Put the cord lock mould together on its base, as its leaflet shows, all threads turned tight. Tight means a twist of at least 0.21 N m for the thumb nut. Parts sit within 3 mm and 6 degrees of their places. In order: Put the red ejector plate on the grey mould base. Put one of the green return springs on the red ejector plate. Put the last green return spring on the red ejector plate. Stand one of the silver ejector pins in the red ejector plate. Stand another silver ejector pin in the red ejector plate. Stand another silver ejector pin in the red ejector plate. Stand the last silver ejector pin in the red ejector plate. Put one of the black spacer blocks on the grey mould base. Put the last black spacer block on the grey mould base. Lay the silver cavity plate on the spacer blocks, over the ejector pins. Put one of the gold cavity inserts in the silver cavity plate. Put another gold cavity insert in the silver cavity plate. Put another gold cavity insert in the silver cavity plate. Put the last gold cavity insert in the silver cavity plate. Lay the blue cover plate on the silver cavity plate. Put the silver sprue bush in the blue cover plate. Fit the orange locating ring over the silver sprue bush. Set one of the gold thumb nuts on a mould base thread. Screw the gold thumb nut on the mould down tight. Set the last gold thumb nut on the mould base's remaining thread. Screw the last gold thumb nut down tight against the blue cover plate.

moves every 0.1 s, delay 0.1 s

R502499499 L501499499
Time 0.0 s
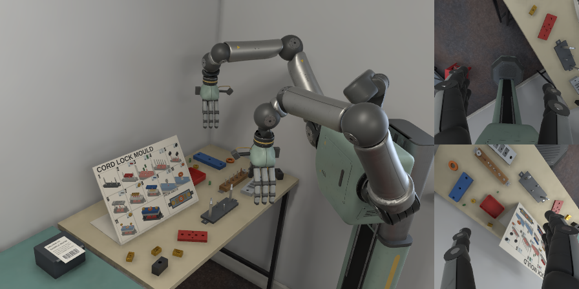C526 R503662648500600500520500402126t500425645i523574647m500574647r477574647e579586654 L543665524500600500480500598126t500576645i523426647m500426647r477426647e590584463

Li500498499r500498499
L502500499i500490495r500490495
Li500486493r500486493
Li500480489r500480489
Li500485491r500485491
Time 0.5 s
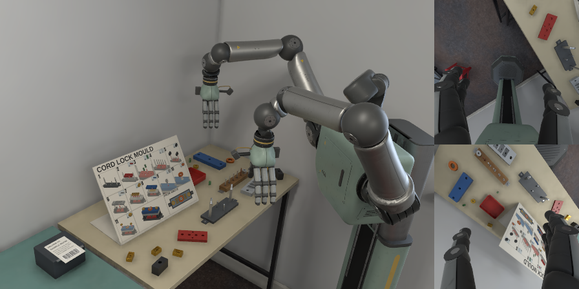C526 R503662648500600500520500402126t500425645i523574647m500574647r477574647e579586654 L544665524500600500480500598126t500576645i523416642m500426647r477416642e590584463

Li500487491r500487491
Li500491492r500491492
hold
Li500496497r500496497
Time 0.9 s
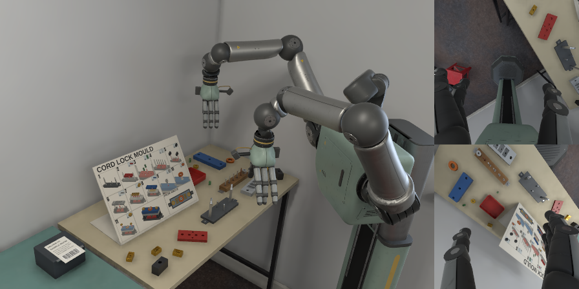C526 R503662648500600500520500402126t500425645i523574647m500574647r477574647e579586654 L544665524500600500480500598126t500576645i523400631m500426647r477400630e590584463

Ri500503499r500503499
Ri500511495r500511495
Ri500517491r500517491
Ri500521487r500521487
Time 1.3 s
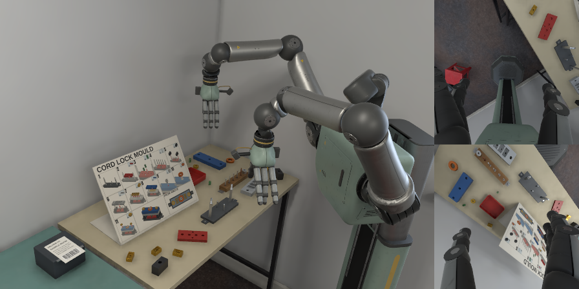C526 R503662648500600500520500402126t500425645i523580644m500574647r477580644e579586654 L544665524500600500480500598126t500576645i523397629m500426647r477397629e590584463

Ri500517489r500517489
Ri500512492r500512492
Ri500508494r500508494
hold
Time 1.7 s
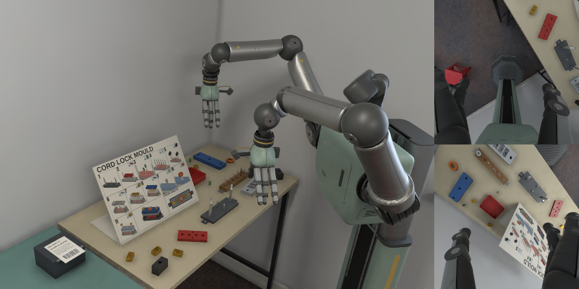C526 R503662648500600500520500402126t500424645i523601631m500574647r477601631e579586654 L544665524500600500480500598126t500576645i523397629m500426647r477397629e590584463

hold
R501499499 L501498499
Re497499501 L501496499e499497501
Re497497503 L502493500e499494501
R502500499e497495504 L502490500e498491500
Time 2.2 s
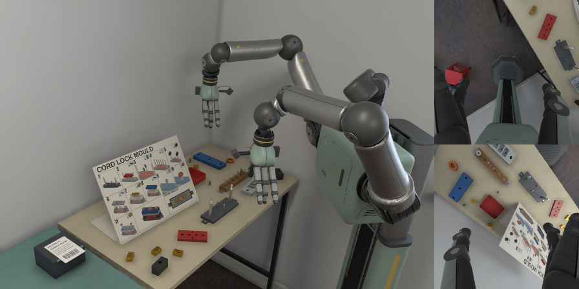C526 R503662648500600500520500402126t500424645i523602629m500574647r477602629e579586654 L543664524500600500480500598126t500576645i523397629m500426647r477397629e590584463

Re496493506 L502487499e498488500
Re496492507 L501485499e499485500
Re495491507 L501483499e499483501
Re495490507 L502482499e499482501
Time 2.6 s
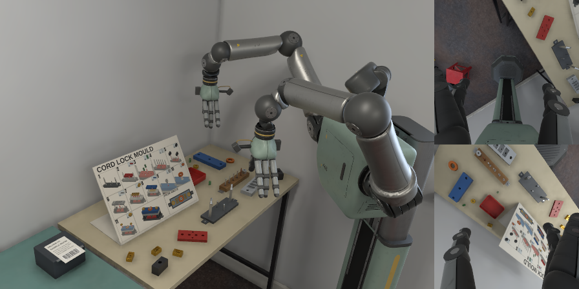C526 R503663648500600500520500402126t500424645i523602629m500574647r477602629e578581658 L544657524500600500480500598126t500576645i523397629m500426647r477397629e590576463

Re495489507 L502480499e499481500
Re495489507 L501479499e499481501
Re494490507 L501479499e499480501
Re494490506 L502480499e499480501
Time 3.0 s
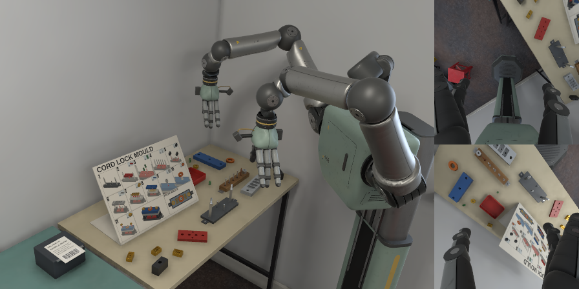C526 R503662648500600500520500402126t500424645i523602629m500574647r477602629e577577662 L543648524500600500480500598126t500576645i523397629m500426647r477397629e590568463

Re494489506 L502480499e498481501
R502499500e494489505 L502481499e498481500
Re494490504 L501483499e498483501
Re495492503 L501484499e498485501
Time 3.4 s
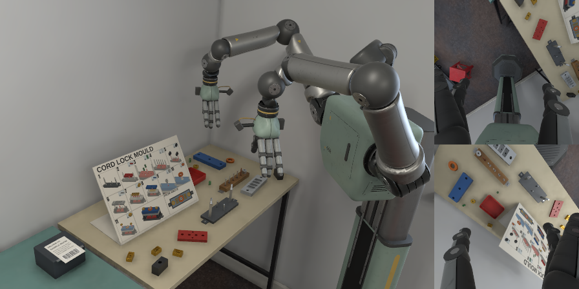C526 R503663648500600500520500402126t500424645i523602629m500574647r477602629e576573664 L544641524500600500480500598126t500576645i523397629m500426647r477397629e590561463

R502498499e495494502 L502487499e498489501
Re496495501 L502491499e499492501
L502493499e499494501
hold
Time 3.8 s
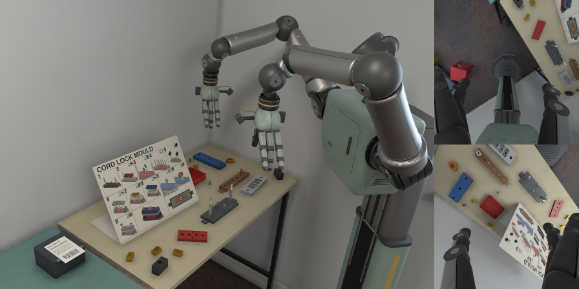C526 R503663648500600500520500402126t500424645i523602629m500574647r477602629e574569666 L544636524500600500480500598126t500576645i523397629m500426647r477397629e590555463

hold
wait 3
R501498499
R501498498 B501501498
R501498497500499500500 B502501497
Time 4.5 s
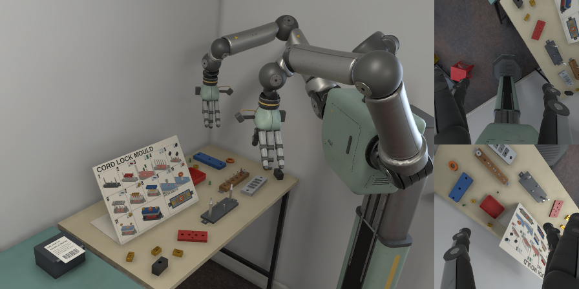C526 R503662648500600500520500402126t500424645i523602629m500574647r477602629e574569666 L544636524500600500480500598126t500576645i523397629m500426647r477397629e590555463

B502501497
R501499497 B503501496
R502499497500499500500 B504502495
R501499496 B504502494
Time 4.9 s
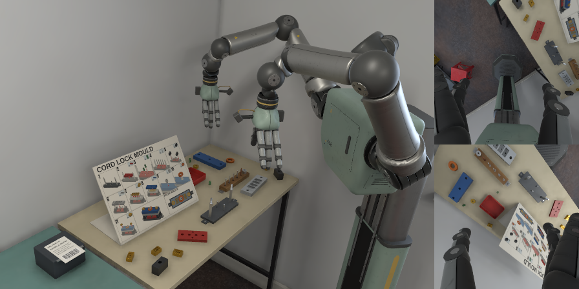C526 R503662648500600500520500402126t500424645i523602629m500574647r477602629e574569665 L542636525500600500482500598126t500576645i523397629m500426647r477397629e587555463

R501499495500498500500 B504503493
R501498495 B505503492
R501498494500498500500 B506503491
R500499494500498500500 B506503491
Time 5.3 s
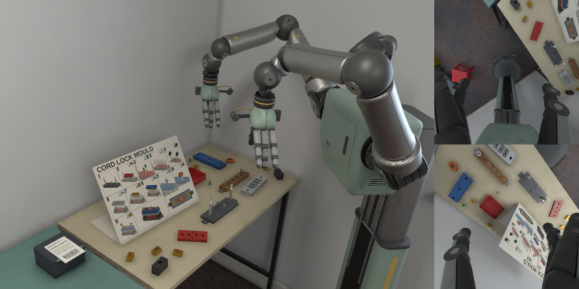C526 R503662648500600500520500402126t500424645i523602629m500574647r477602629e575569664 L540636525500600500484500599126t500576645i523397629m500426647r477397629e584555463

R500499494500498500500 B507504490
R501499493500498501500 B508504488
R501499492500498501500 B508504488
R501498493500497500500 B508504487
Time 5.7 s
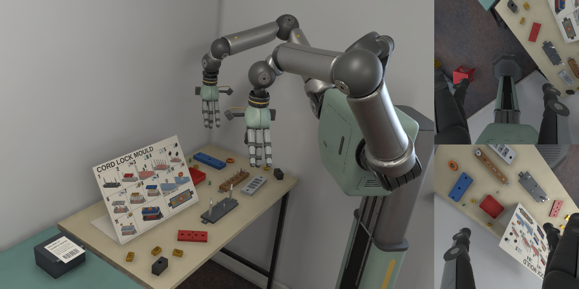C526 R503662648499600500520500402126t500424645i523602629m500574647r477602629e575568664 L536636526500600500487500599126t500576645i523397629m500426647r477397629e579555462

R501498492500497500500 B509504486
R500499491500497500500 B509505486
R500500492500497500500 B509505485
R500499491500497500500 B510505484
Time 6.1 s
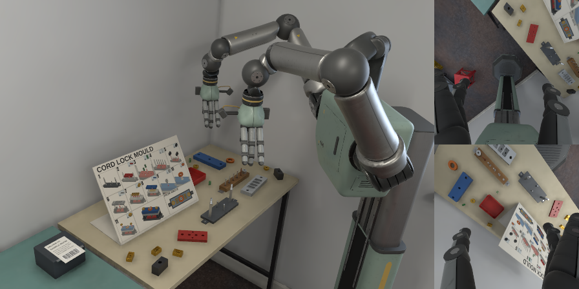C526 R503663648500600500520500402126t500424645i523602629m500574647r477602629e575568662 L532636528500600500491500600126t500576645i523397629m500426647r477397629e572555463

R500498490500497500500 B511506484
R500499490500497500500 B511506484
R500499490500496500500 B512506482
R500498490500496500500 B512506482
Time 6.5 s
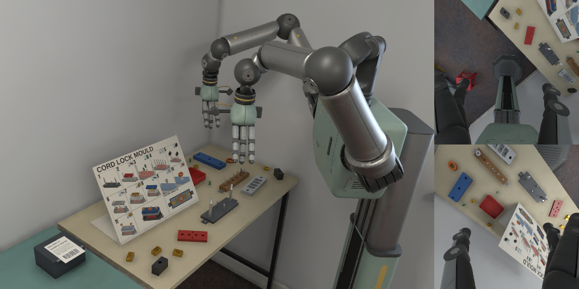C526 R502662648500600500520500402126t500424645i523602629m500574647r477602629e575567661 L526636530500600500496500600126t500576645i523397629m500426647r477397629e563555463

R500499489500496500500 B512507481
R500499489500496501500 B513507481
R501499489500496501500 B513507480
R500498488500496500500 B513506480
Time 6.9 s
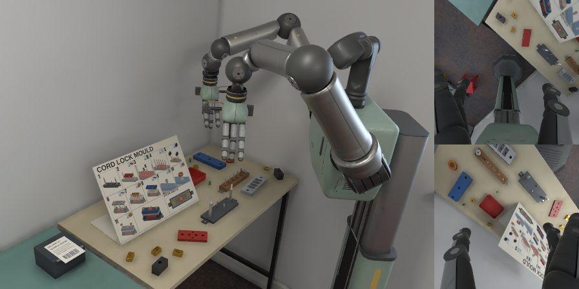C526 R502662648499600500520500402126t500424645i523602629m500574647r477602629e575566659 L519636534500600500503500600126t500576645i523397629m500426647r477397629e551555464

R500499488500496500500 B514507479
R499499488500496500500 B514507479
R499499488500495500500 B514507478
R500498487500495500500 B514507478
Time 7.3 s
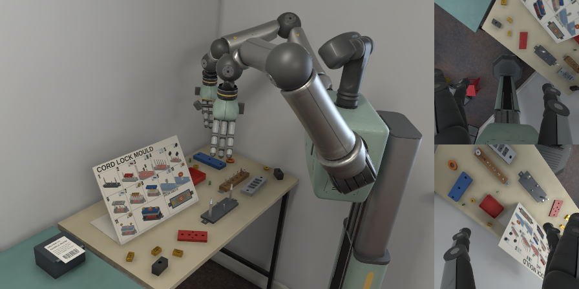C526 R502662648499600500521501402126t500424645i523602629m500574647r477602629e575565657 L513636538500600500509500600126t500576645i523397629m500426647r477397629e540555466

R500499487500496500500 B514508478
R500499487500496500500 B515508477
R500499487500495500500 B516508477
R499499487500495500500 L500500499 B515508477
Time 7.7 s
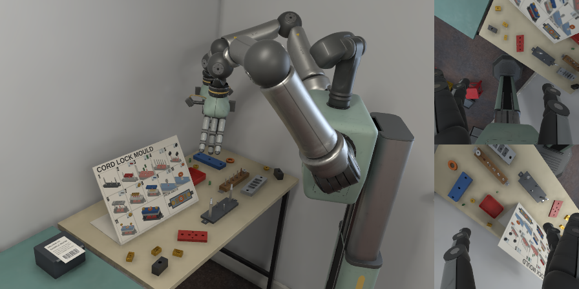C526 R502662647500600500520501402126t500424645i523602629m500574647r477602629e575565656 L507636541500600500515500599126t500576645i523397629m500426647r477397629e531555468

R499499487500495500500 B515508477
R500498486500495500500 B515508476
R500498486500496500500 B516508476
R500499487500496500500 B516508476
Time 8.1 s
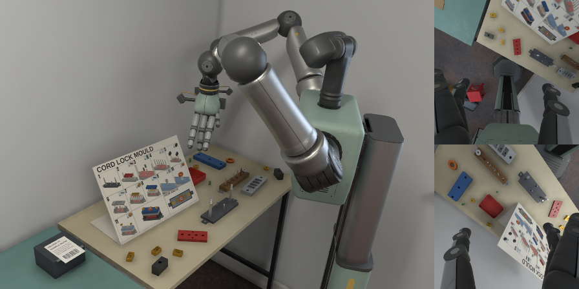C526 R502662647500600500521500402126t500424645i523602629m500574647r477602629e575563654 L500636547500600500522500597126t500576645i523397629m500426647r477397629e519555472

R499499487500495500500 B516508477
R499499486500495500500 B515508477
R500499486500495501500 B516508476
R500499487500495501500 B515508476
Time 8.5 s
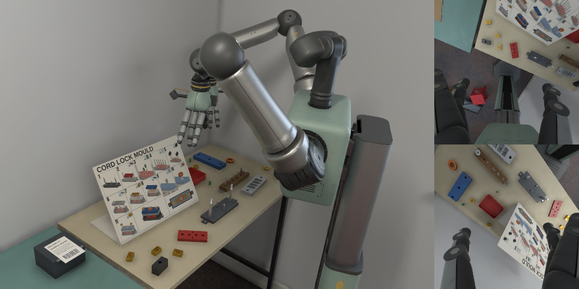C526 R502662647500600501521501402126t500424645i523602629m500574647r477602629e574562653 L494636552500600500529500596126t500576645i523397629m500426647r477397629e507555476

R500499487500495500500 B516508476
R499499486500495500500 B516508476
R498499486500495500500 B515507477
R499499487500495500500 B515508477
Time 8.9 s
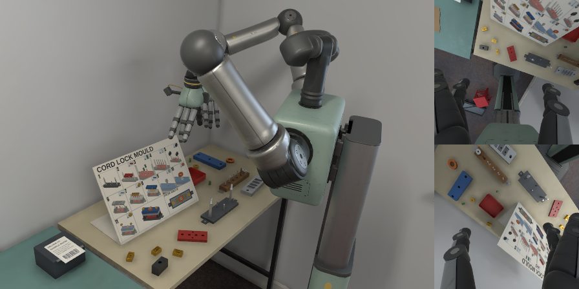C526 R502662647499600501521501402126t500424645i523602629m500574647r477602629e574562651 L488636558500600500536500593126t500576645i523397629m500426647r477397629e496555481

R500499487500496500500 B515508477
R500499487500496500500 B515508477
R500499487500496500500 B515507477
R499499487500495500500 B514507478
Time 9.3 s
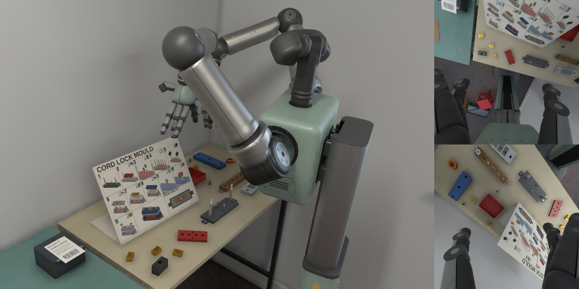C526 R502662647500600501521501402126t500424645i523602629m500574647r477602629e574560650 L483636565500600500544500590126t500576645i523397629m500426647r477397629e483555489

R499499488500495500500 B514507479
R500499488499496500500 B514507479
R500499487499496500500 B514507479
R499499488500496500500 B513507479
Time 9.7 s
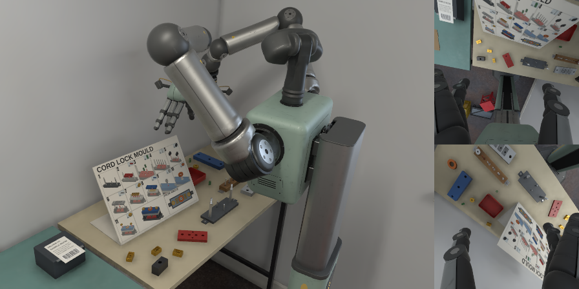C526 R502662647500600500521500402126t500424645i523602629m500574647r477602629e574560649 L479636571500600500549500587126t500576645i523397629m500426647r477397629e476555494

R499499489500496500500 B513507480
R500499489500496500500e496502502 B513507481
R500499489500496500500e496503503 B512507482
R499499489500497500500e496502501 B512506482
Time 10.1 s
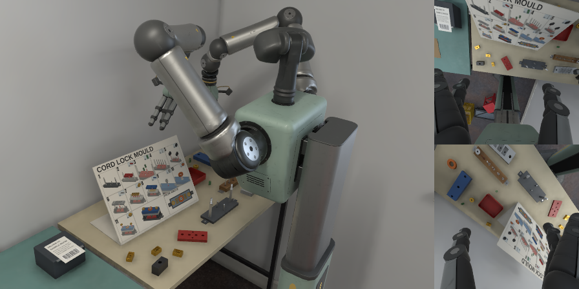C526 R502662647500600500521500402126t500424645i523602629m500574647r477602629e573560649 L475636577500600500554500584126t500576645i523397629m500426647r477397629e467555500

R500499489500497500500e496502500 B512506482
R500499490500496500500e496501501 B511506483
R499499491500496500500e496501501 B510505484
R500499490500497500500e496501501 B510505484
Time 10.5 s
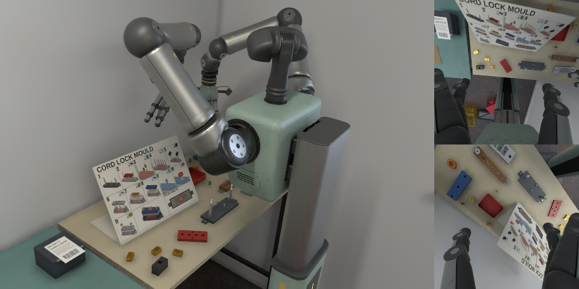C526 R501662647500600500521500402126t500424645i523602629m500574647r477602629e573560649 L472636582500600500558500581126t500576645i523397629m500426647r477397629e460555506

R500499491500497500500e497501501 B510505485
R499499492500497501500e497501501 B510505486
R499500492500497500500e497501500 B509505486
R500499492500498500500e496502500 B508505487
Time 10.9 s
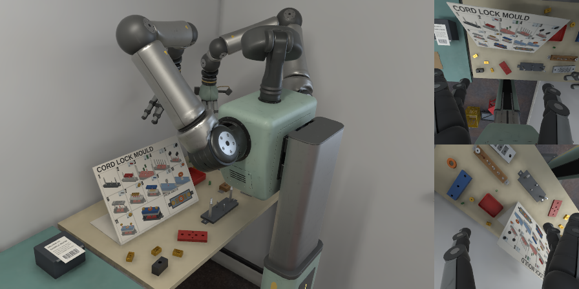C526 R501662647499600500521500402126t500424645i523602629m500574647r477602629e573560650 L469636587500600500562500578126t500576645i523397629m500426647r477397629e453555513

R500499492500498500500e497501501 B507504488
R501499493500498500500e496501501 B507503489
R501499494500498500500e496501501 B507503490
R500499494500498500500e497502501 B507504490
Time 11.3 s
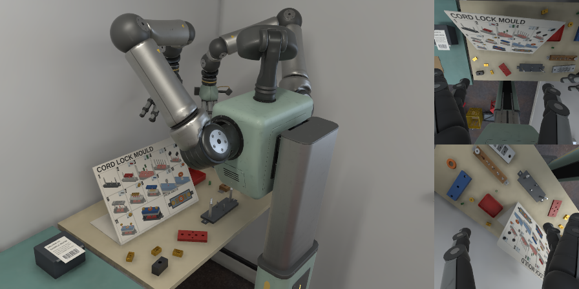C526 R502662647500600500521500402126t500424645i523602629m500574647r477602629e573561650 L468636590500600500565500576126t500576645i523397629m500426647r477397629e450555516

R499499494500498500500 B506503491
R499499494 B505503492
R500499495500499500500 B504503493
R501499495500498500500 B504502494
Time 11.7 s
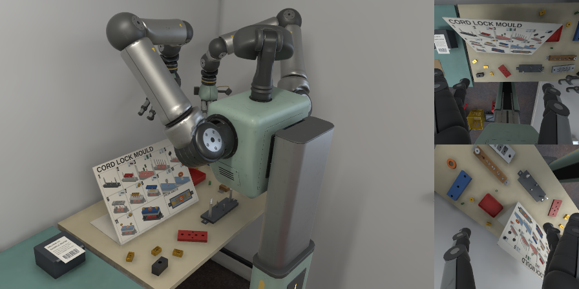C526 R501662647500600500521500402126t500424645i523602629m500574647r477602629e573561650 L466636594500600500567500575126t500576645i523397629m500426647r477397629e446555520

R501499495 B504501495
B503501496
R500500498 B502502496
hold
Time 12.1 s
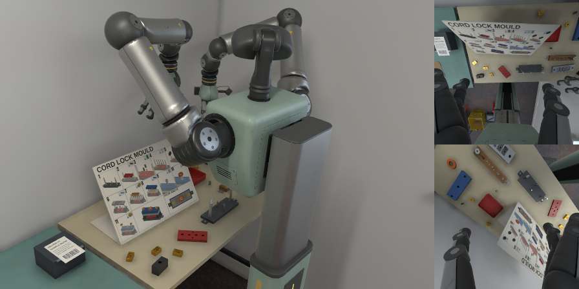C526 R501662647500600500521500402126t500424645i523602629m500574647r477602629e573561650 L466636595500600500568500573126t500576645i523397629m500426647r477397629e444555522

R500499497501499500500 B501500499
Re498503503
hold
hold
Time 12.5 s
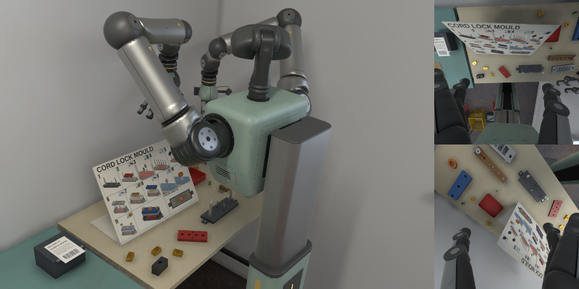C526 R501662647500600501521501402126t500424645i523602629m500574647r477602629e573561650 L466636595500600500568500573126t500576645i523397629m500426647r477397629e444555522

hold
hold
R499505503t500501500m500499500e496508507 L502504497500495500500t500499500m500501500
R497512508t500504500m500496500e493518516 L504510495500488500500t500496500m500505500
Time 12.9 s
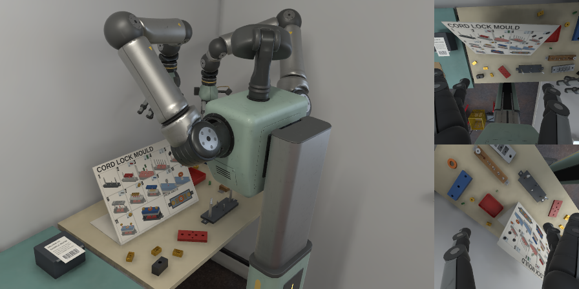C526 R501663647500600501521501402126t500425645i523602629m500573647r477602629e573563651 L466637595500600500566500575126t500575645i523397629m500426647r477397629e443556523

R495524517t500508500m500492500e490530525 L506519493500479500500t500492500m500508500
R493534525t500510500m500490500e487537528 L508527492500470500500t500490500m500510500
R492540530t500511500m500490500e485534522 L509532490500465500500t500489500m500510500
R491542531500500500500t500509500m500490500e483528515 L510534489500463500500t500491500m500510500
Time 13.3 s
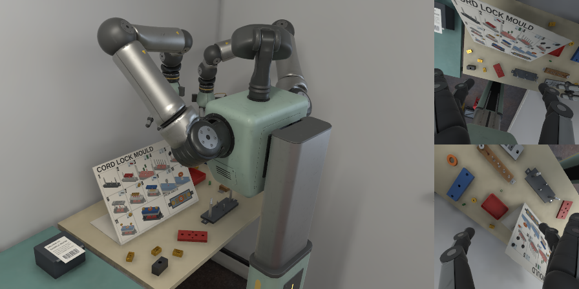C526 R499675656500600500521500402113t500433645i523603629m500564647r477603629e569573660 L469646593500600500536500593113t500567645i523397629m500436647r477397629e439560524

R492541529t500507499m500489499e482524511 L511535487501462500500t500493500m500511500
R493535526t500506499m500489499e483521508 L511534487501462500500t500494500m500511500
R495526519t500506500m500489500 L511534487500461500500t500494499m500511499
R497516511t500507500m500490500 L511535488500461500500t500493499m500511500
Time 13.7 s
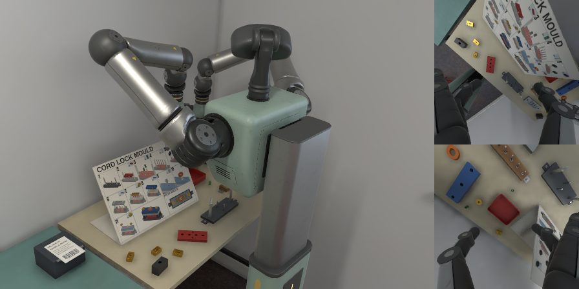C526 R495693670500600500521500402090t500443645i523603629m500550646r477603629e562585666 L473663587500600500473499596089t500557646i523397629m500450647r477397629e431570529

R499507505t500508500m500489500 L511535488500461500500t500493499m500510500e490520515
Rt500509500m500488500 L511534488500461500500t500492499m500505500e492519515
R500499499t500509500m500488500 L511534488500461500500t500491500m500504500e493521516
Rt500509500m500488500 L511535488500462500500t500491500e493524517
